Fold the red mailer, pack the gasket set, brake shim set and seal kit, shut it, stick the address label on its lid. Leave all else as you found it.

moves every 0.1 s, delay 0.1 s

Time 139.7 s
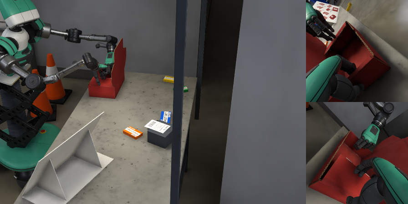C531 R428796800518598498523498597056t515512624i524583626m506582625r490540566l478539560e341778764 L439811855519598495522501597003t517465623i524447624m508447623r489457554l477458551e370774925

R502514498
Ri500499500
Ri500498499
hold
Ri500498500
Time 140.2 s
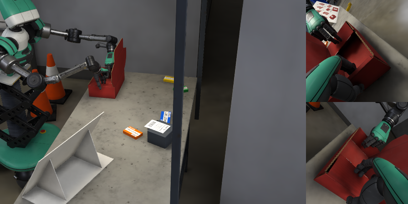C531 R428801799517598496517501599057t515511624i524584626m506582625r490540566l478539560e342778766 L439811855519598495522501597003t517465623i524447624m508447623r489457554l477458551e370774925

Rt500502500i500498500m500498500
R502505501t500505500i500494500m500495500
R502509503m500495500
R502511502t500505500m500495500
R502511500t500499500i500495500m500495500
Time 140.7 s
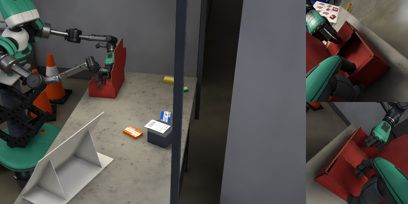C531 R428802800517598496517501599051t515513624i524581625m506578625r490540566l478539560e342779766 L439811855519598495522501597003t517465623i524447624m508447623r489457554l477458551e370774925

R502510499i500495500m500495500
R501508498i500495500m500495500
R501506497t501501500i500501500m500499500
R501506496t501508500i499498500m500497499r500500499l501500499
R501505496r500500498l501500498
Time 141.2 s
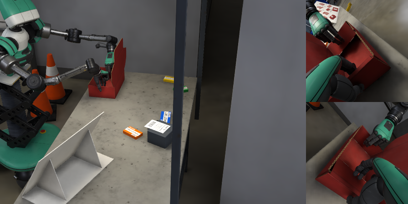C531 R428805800517598496517501599047t515513624i524575625m506574626r490540566l478539560e341780766 L439811855519598495522501597003t517465623i524447624m508447623r489457554l477458551e370774925

R501505497r500500497
R501504497l500500498
R502504497
R502504497
R501504497
